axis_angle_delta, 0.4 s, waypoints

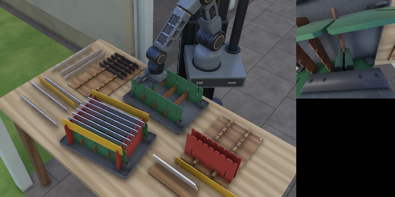R 299 -289 877, 0 0 -100, -66 -75 0, 3. Base. Camera 1446 -340 1952, -70 1 -71, 1 100 0

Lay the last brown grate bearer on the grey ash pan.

position: -0.1 0.0 -0.6; rotation: 0.54 0.61 -0.58 0.1; gripper: 1.5
base: 0.0 0.0 0.0
